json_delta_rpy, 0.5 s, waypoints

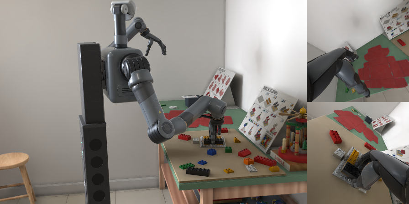R 482 -117 42, -2 0 -100, 40 91 -1, 44, tips 17 16 123, 26 77 125, 6 77 124, -13 40 67. L 363 487 447, 0 0 -100, -100 0 0, 96, tips 17 13 122, 29 -106 123, 6 -107 125, -18 -107 121. Base. Camera -284 -1769 629, 26 94 -21, 96 -27 -3

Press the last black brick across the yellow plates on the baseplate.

{"right": {"position": {"x": -21.7, "y": -32.4, "z": 33.0}, "rotation": {"roll": 0.0, "pitch": -0.1, "yaw": -1.3}, "grip": 0.48, "thumb": {"thumb_x": 0.0, "thumb_y": -0.6, "thumb_z": 0.0}, "index": {"index_x": 0.0, "index_y": 1.0, "index_z": 0.0}, "middle": {"middle_x": 0.0, "middle_y": 1.0, "middle_z": 0.0}, "ring": {"ring_x": -0.2, "ring_y": 0.2, "ring_z": -0.6}}, "left": {"position": {"x": -0.1, "y": -0.2, "z": 0.2}}}
